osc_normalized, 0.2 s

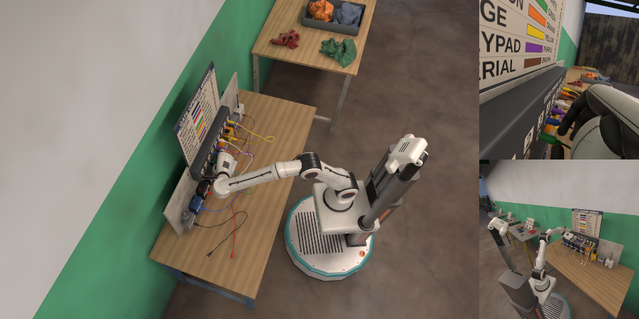R 727 -184 244, 31 -46 -83, -43 -85 31, 6, tips 24 47 154, 25 87 157, 9 61 105, -14 57 93, -31 56 84. Base. Camera 560 721 1819, 2 -50 -87, -100 5 -5

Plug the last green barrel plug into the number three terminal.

[-0.007, 0.004, 0.001, 0.000, 0.000, 0.000, 0.92, 0.000, 0.000, 0.000, 0.000, 0.000, 0.000, 0.000, 0.000, 0.000, 0.000, 0.000, 0.000, 0.000, 0.000, 0.000, 0.000, 0.000, 0.000]
